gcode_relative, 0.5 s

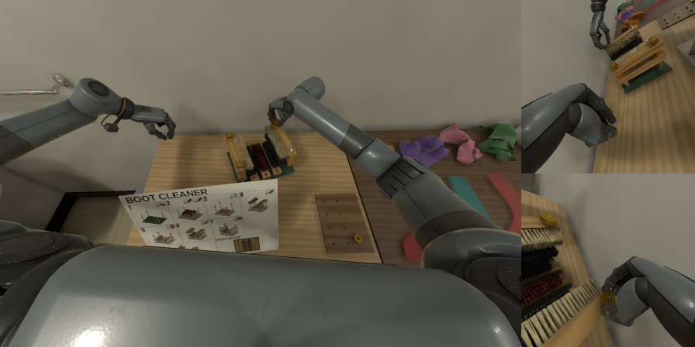R 681 -25 157, 2 0 -100, 71 70 1, 19, tips 12 32 122, 25 67 125, 6 68 125, -13 41 57. L 545 387 192, -2 1 -100, -58 82 2, 2, tips 17 -37 123, 24 -56 124, 6 -56 125, -13 -41 67. Base. Head 4 60. Camera 121 6 694, 50 3 -87, 7 -100 0

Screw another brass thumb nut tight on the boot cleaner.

T1 G91 G1 X-6.0 Y-1.9 Z0.3 A-0.3 B0.2 C-14.9 S3.8
T1 M100 (thumb) -2.2 0.1 0.4
T1 M100 (middle) 0.0 0.8 0.6
T2 G91 G1 X-0.2 Y0.0 Z-0.6 A0.0 B0.0 C0.0 S2.4
